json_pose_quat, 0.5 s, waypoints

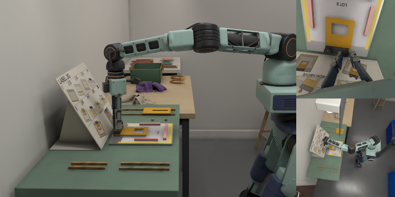R 670 89 59, 1 0 -100, -38 92 -1, 25. Base. Camera 424 1607 514, 8 -97 -23, -100 -7 -2
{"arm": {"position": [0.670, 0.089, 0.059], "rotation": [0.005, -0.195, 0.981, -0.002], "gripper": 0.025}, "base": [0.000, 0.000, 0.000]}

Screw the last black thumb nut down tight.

{"arm": {"position": [0.669, 0.090, 0.058], "rotation": [0.003, -0.151, 0.989, -0.002], "gripper": 0.000}}
